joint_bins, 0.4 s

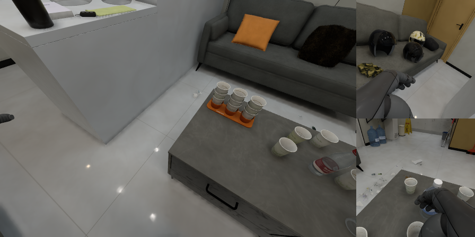R joints 111 107 -86 93 45 -80 130, 386 -785 682, 41 -31 -86, -60 -80 0, 86, tips 15 -4 125, 21 97 125, 4 97 125, -12 98 122, -28 98 106. L joints 7 145 35 144 -101 98 28, 500 321 825, 80 22 -56, 27 -96 0, 96, tips 15 12 123, 21 -106 124, 4 -106 125, -13 -107 122, -28 -104 102. Torso joints 21. Base. Camera 326 -16 1032, 62 -15 -77, -14 -99 7

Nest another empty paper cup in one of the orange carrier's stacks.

112 126 89 114 122 173 163 228 128 128 128 128 128 128 128 128 128 128 128 128 128 128 128 128 128 128 128 128 128 128 255 128 128 128 128 128 128 128 128 128 128 128 128 128 128 128 128 128 128 128
